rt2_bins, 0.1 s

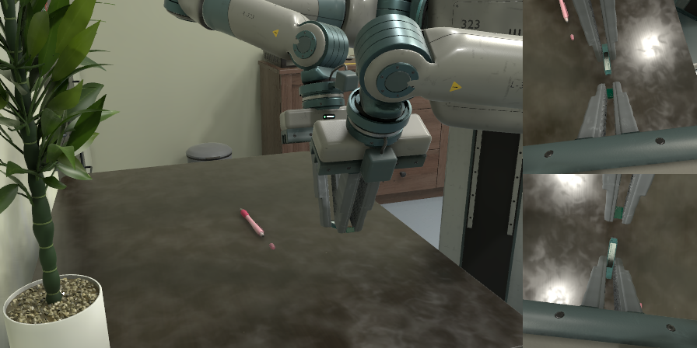R 559 -159 82, 23 20 -95, 64 -77 -1, 11. L 616 -111 110, -35 -29 -89, -64 77 0, 11. Camera 1248 127 408, -81 -48 -32, -50 86 -3

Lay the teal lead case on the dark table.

0 128 128 123 123 134 128 254 131 130 123 124 132 128 255
